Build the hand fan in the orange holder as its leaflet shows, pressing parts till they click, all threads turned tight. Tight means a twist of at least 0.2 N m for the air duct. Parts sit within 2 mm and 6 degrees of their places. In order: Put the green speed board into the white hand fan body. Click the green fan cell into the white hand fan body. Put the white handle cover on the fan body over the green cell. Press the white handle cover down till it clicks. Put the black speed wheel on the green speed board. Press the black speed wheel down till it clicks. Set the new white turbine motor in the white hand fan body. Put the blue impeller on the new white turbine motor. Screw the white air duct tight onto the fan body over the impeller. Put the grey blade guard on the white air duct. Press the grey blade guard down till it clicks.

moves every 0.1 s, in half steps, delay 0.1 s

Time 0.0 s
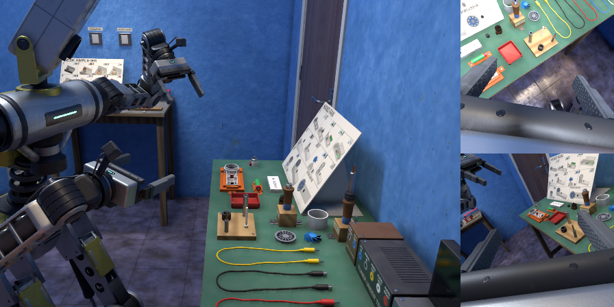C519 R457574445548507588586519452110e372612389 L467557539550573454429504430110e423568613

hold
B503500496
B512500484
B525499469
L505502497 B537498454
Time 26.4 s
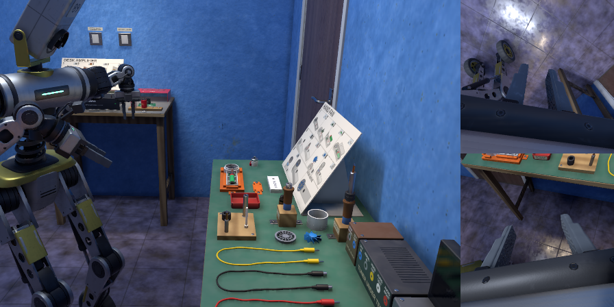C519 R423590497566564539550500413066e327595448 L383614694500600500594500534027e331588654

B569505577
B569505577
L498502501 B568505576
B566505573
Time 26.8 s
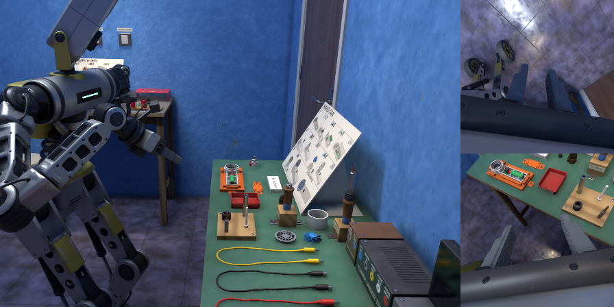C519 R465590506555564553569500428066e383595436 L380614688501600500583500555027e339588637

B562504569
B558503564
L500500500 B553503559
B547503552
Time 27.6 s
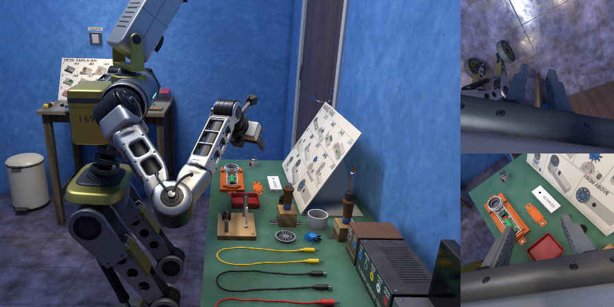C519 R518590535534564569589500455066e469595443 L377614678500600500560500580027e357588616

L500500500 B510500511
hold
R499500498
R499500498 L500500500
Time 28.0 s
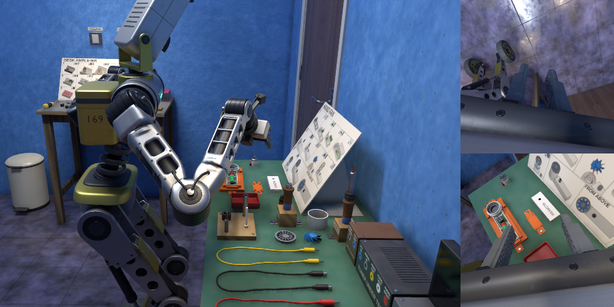C519 R522590538532564570590500457066e478595446 L377614677500600500558500581027e359588614

hold
hold
hold
hold
R506502506500496500500
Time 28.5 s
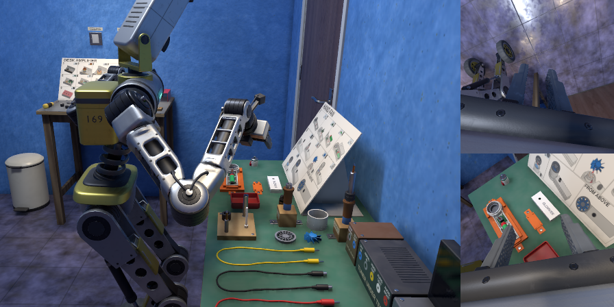C519 R522590538533564570590500457066e478595445 L377614677500600500558500581027e359588614

R514506514498492501500
R523510523498486504500e528492520
R528512532496480505500e537484526
R534514540493476504500e545480535
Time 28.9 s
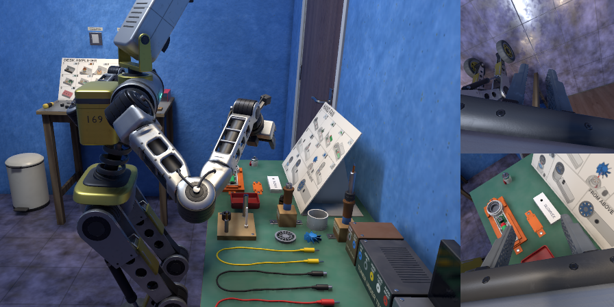C519 R526592541526566571594502465066e481595448 L378614677500600500558500581027e359588614

R537516545492474503500e549476542
R538516547494472502500e549472545
R537512545493474500500e546466544
R534510540493476497500e542464542
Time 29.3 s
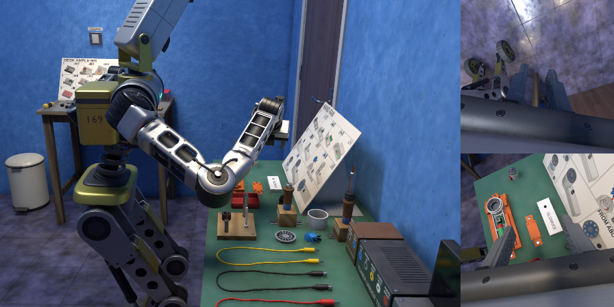C519 R534595551509570571599502485066e492589457 L378614677500600500558500581027e359588614

R529508533493480497500e533466536
R524506525496484498500e526470528
R518502517496490498500e518478519
R510502508497496499500e509488511
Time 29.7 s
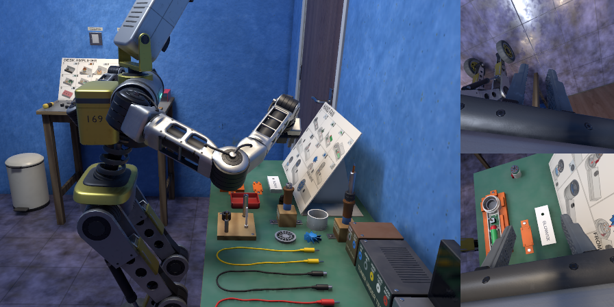C519 R539597558501572569600501498066e499582465 L378614677500600500558500581027e359588614

hold
hold
R500500500
hold
R499510503
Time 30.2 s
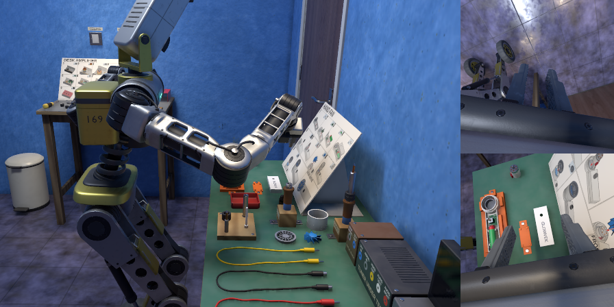C519 R541597559500573568600500500066e501580466 L378614677500600500558500581027e359588614

R501542512
R501572519
R500582522
R499582524502500499500
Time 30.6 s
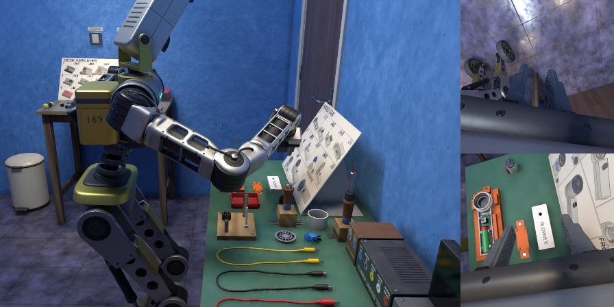C519 R541608562500573568600500500066e500584468 L378614677500600500558500581027e359588614

R499582524
R500578522
R499564517
R501546512
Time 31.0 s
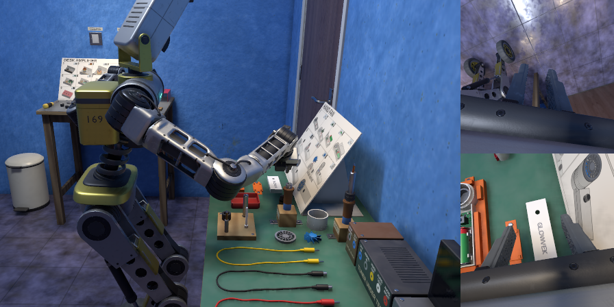C519 R541625567500573568600500500066e497592472 L378614677500600500558500581027e359588614

R499522506
hold
R502500499
hold
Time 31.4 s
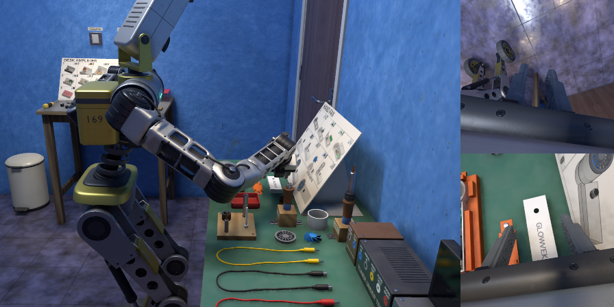C519 R541629568500573569600500500066e496594473 L378614677500600500558500581027e359588614

R500500500
R499504503500500500487
R500520507
R499530513
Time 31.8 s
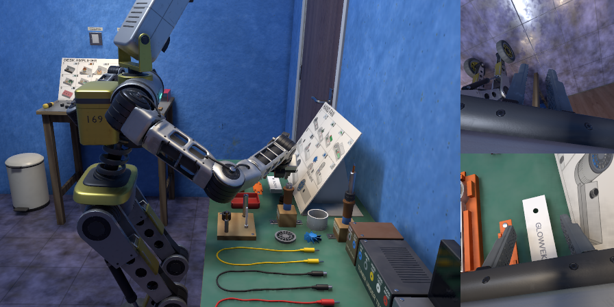C519 R541630568500573569600500500053e496594474 L377614677500600500558500581027e359588614

R499528510500498500500
R501518504
R500510500
R500504500500500500482
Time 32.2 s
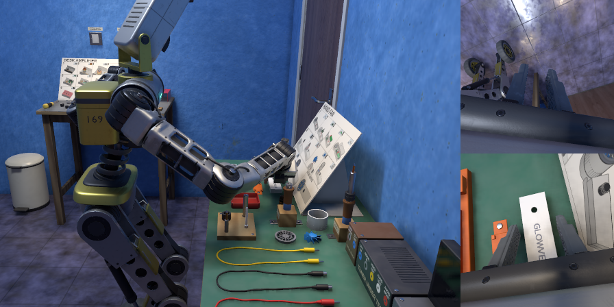C519 R541636570499573569600500501053e496596476 L378614677500600500558500581027e359588614

R500502500
R500502500
hold
R500502500500500500494
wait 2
R500492500
R496478501
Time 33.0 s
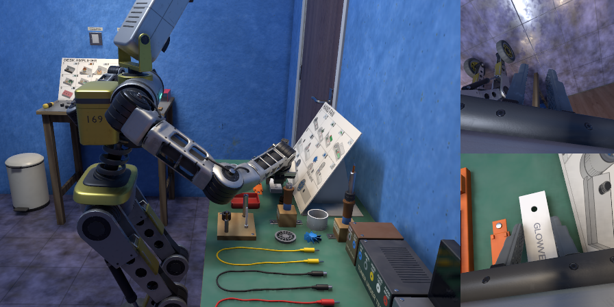C519 R541636570499573568600500501039e496597476 L377614677500600500558500581027e359588614

R478458503
R456446503
R438446505
R427454505
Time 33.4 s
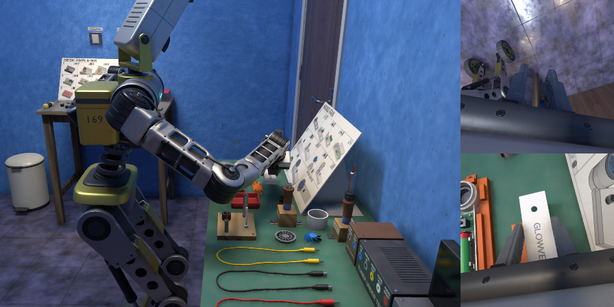C519 R534626570500573568600500501039e496594473 L378614677500600500558500581027e359588614

R420462505
R414472504
R411486506
R413500507
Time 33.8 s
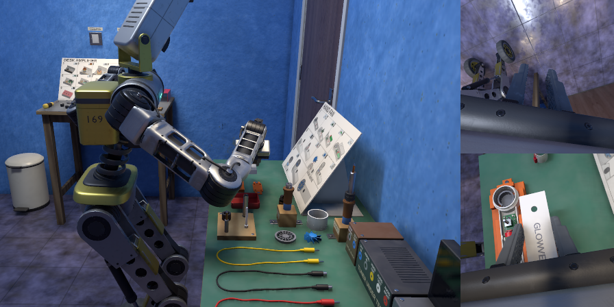C519 R516619571500573568600500501039e494594467 L378614677500600500558500581027e359588614

R433514504
R456520503
R479514502
R494506502
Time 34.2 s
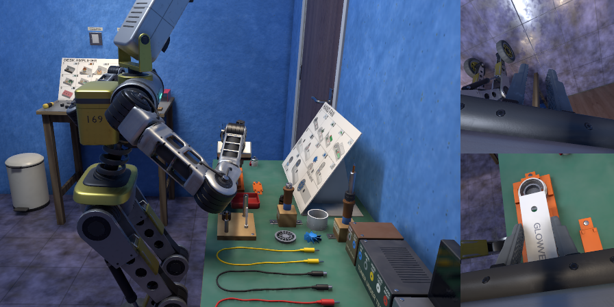C519 R504621572500573568600500501039e491597465 L378614677500600500558500581027e359588614

hold
hold
R500512500
R502526499
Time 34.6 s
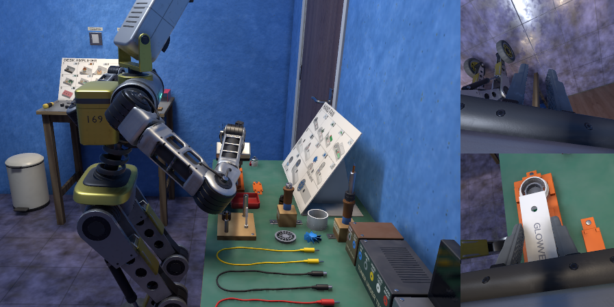C519 R503622573499573569600500501039e491598465 L378614677500600500558500581027e359588614

R502528499
R500522500
R500518500
R500516500
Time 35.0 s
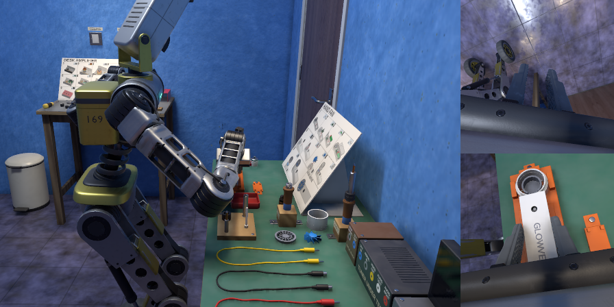C519 R503627573499573569600500501039e489600465 L378614677500600500558500581027e359588614

R500512500
R500508500
hold
R502506499
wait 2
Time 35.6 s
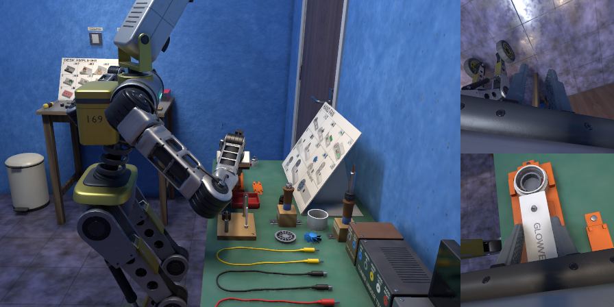C519 R503630573499573569600500501039e488600465 L377614677500600500558500581027e359588614

R500508500497500499511
hold
R500500500
hold
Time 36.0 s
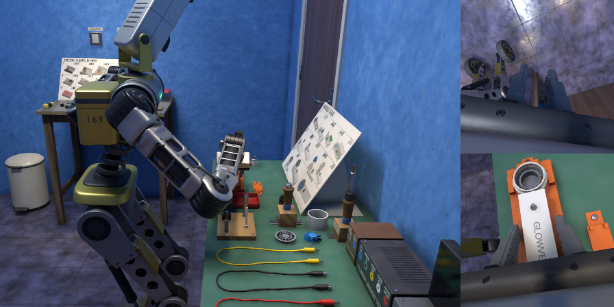C519 R503631573499574568600500501050e489601465 L378614677500600500558500581027e359588614

R500490500
R501474502
R501470502503500501468
hold
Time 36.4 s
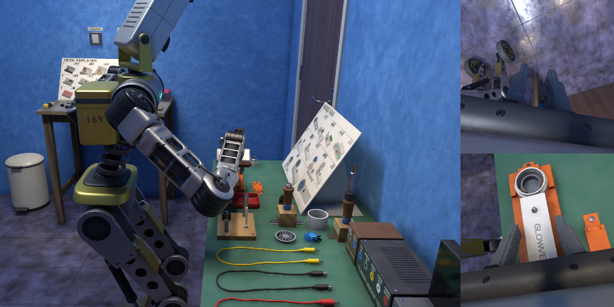C519 R503627573500573568600499501050e489600465 L378614677500600500558500581027e359588614

R500498500500500500500
hold
R500506500
R500514500
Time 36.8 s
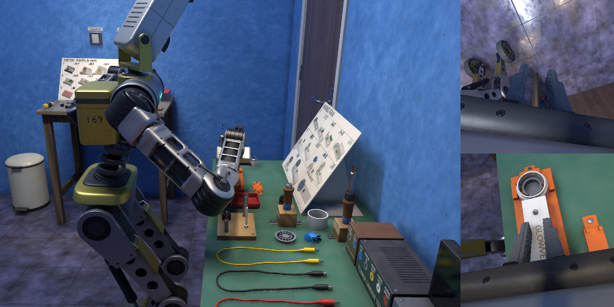C519 R503626573499573568600500501018e490599465 L378614677500600500558500581027e359588614

R499520498498500501500
R499520498496500501500
R499528496
R499536496493500500500
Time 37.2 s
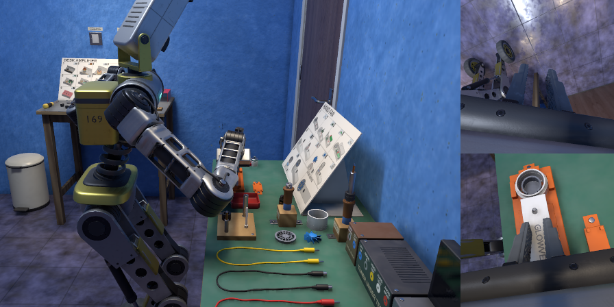C519 R503628573500573568600499501018e489600465 L377614677501600500558500581027e359588614

R499542496491500501500
R500550493488500503500
R500554493
R500554493487500502500
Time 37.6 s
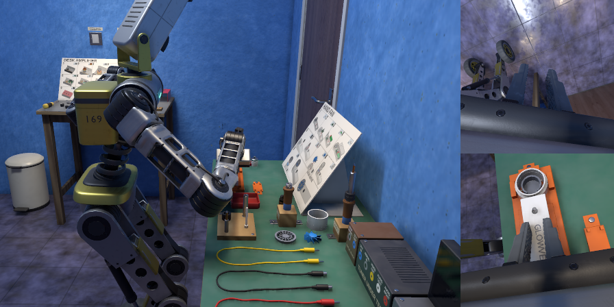C519 R503628573500573569600499501018e489600465 L377614677501600500558500581027e359588614

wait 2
R499540496491500501500
R499526496494500502500
R499510498497500502500
R503492498498502501500
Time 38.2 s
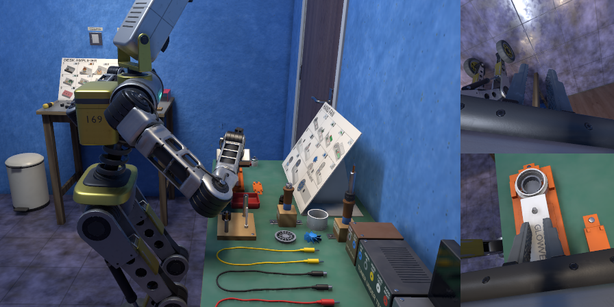C519 R503628573500572569600499501018e489600465 L377614677501600500558500581027e359588614

R523474485496510501500
R547462469496520501528
R562472456494528502500
R569486449494532502500
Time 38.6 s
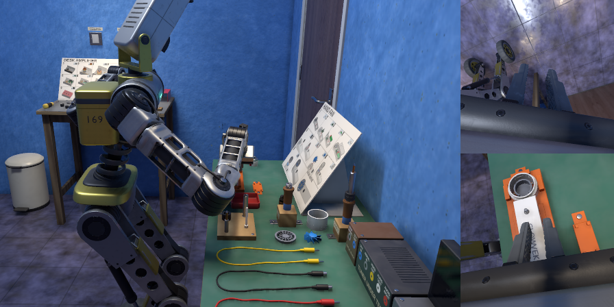C519 R508623569504574567600500493030e490597463 L378614677500600500558500581027e359588614

R573498447494532502500
R576504448494532502500
R574510449494534502500
R573516447494534502500
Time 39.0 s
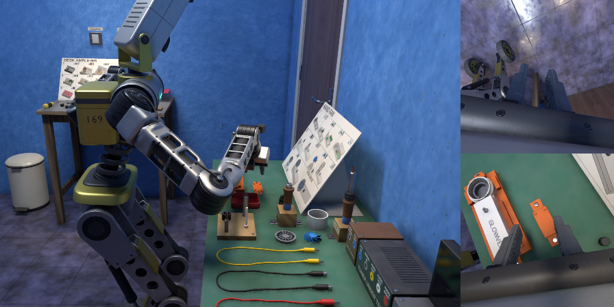C519 R524622558519577561595501470046e489594458 L378614677500600500558500581027e359588614

R571524448494532502500
R569530449494532502500
R556532458494526502500
R538530470496518501500
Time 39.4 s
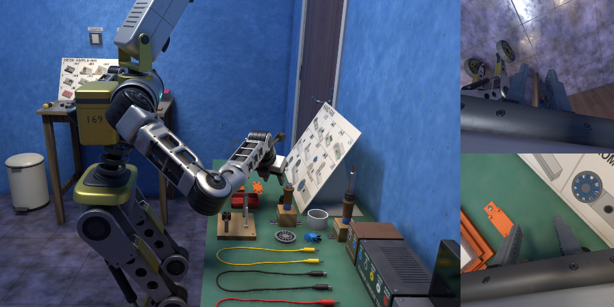C519 R540626546532580551585501447046e488593455 L378614677500600500558500581027e359588614

R517518486
R505506497
hold
hold
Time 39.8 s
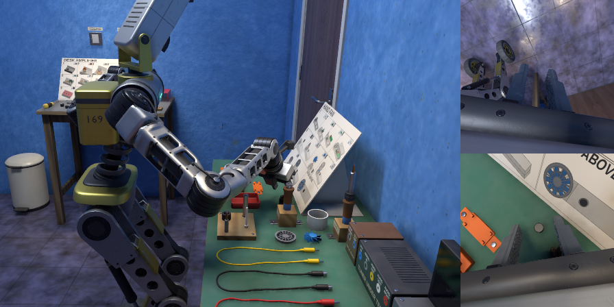C519 R545630542535581547580500440046e488594455 L378614677500600500558500581027e359588614

R502516506500500500483
R505532511
R506532508
R502520503
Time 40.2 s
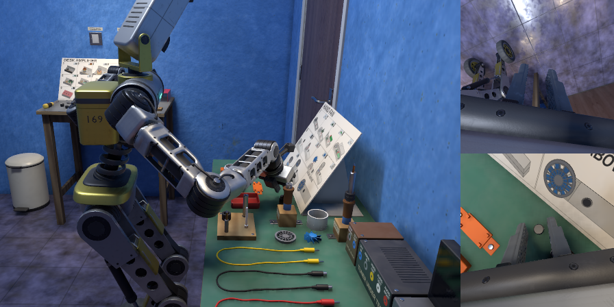C519 R545634543535581547580500440029e487595457 L378614677500600500558500581027e359588614

R500512500
R500506500500502500482
R500504500
R500502500500500500500
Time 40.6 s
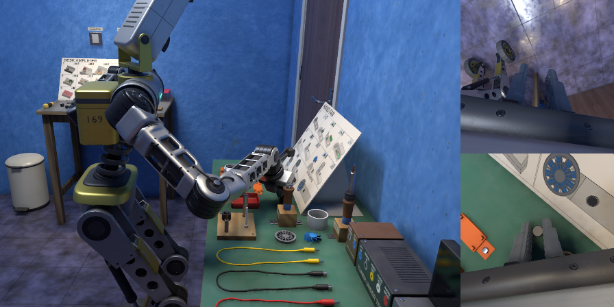C519 R546637544536581547580500440015e487597458 L378614677500600500558500581027e359588614

hold
R500504500500500500495
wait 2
R500492500
R495478503500498500500
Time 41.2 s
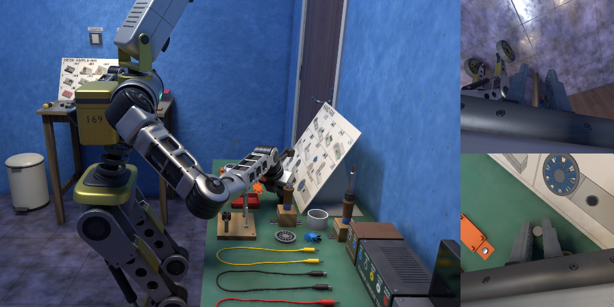C519 R546637544536581547580500440015e487597457 L377614677500600500558500581027e359588614

R482456519500488500500
R463444534500478500500
R447444547500470500500
R439454553500464500500
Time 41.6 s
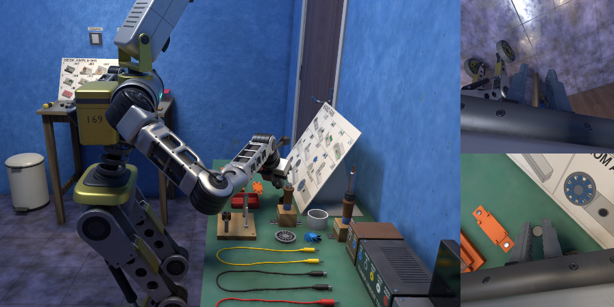C519 R542629548532581550585500447015e489594458 L378614677500600500558500581027e359588614

R437464556500462500500
R437470556500462500500
R436476555501464502500
R436482552501464502500
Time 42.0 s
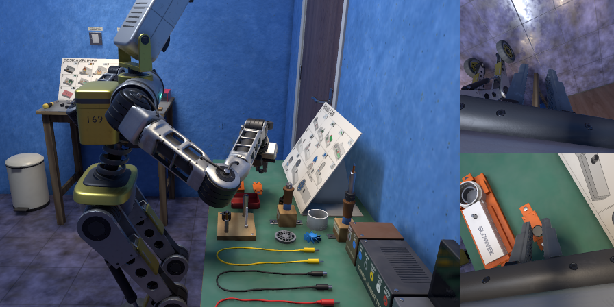C519 R526619561515581557597499475015e493592463 L378614677500600500558500581027e359588614

R436488552500464500500
R437494554500464500500
R437506554500462500500
R439518550500464500500
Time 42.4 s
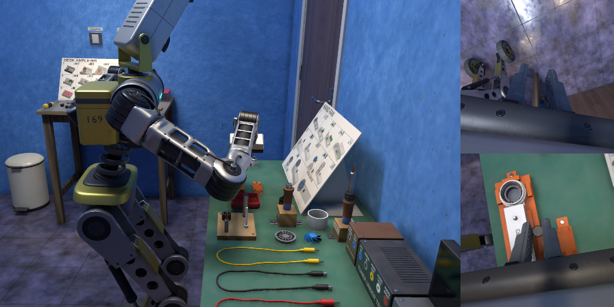C519 R512617573499581559600500503015e497592471 L378614677500600500558500581027e359588614

R452526539500472500500
R464528529500480500500
R481518515
hold
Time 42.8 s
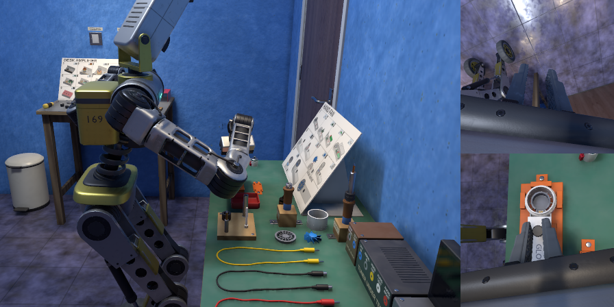C519 R502623581487581557597500522015e498594479 L378614677500600500558500581027e359588614

hold
hold
R503506498
R503512498
R502516499501498502500
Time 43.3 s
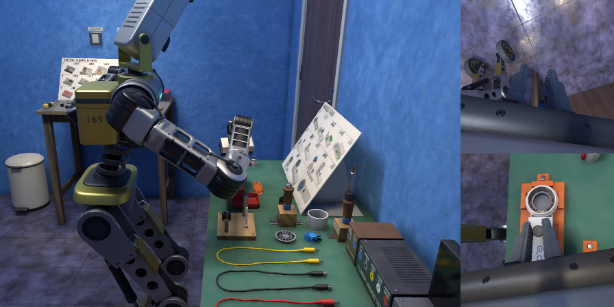C519 R503624581488581557598499522015e498595480 L378614677500600500558500581027e359588614

R502514499
R502512499500500500500
R500512500
hold
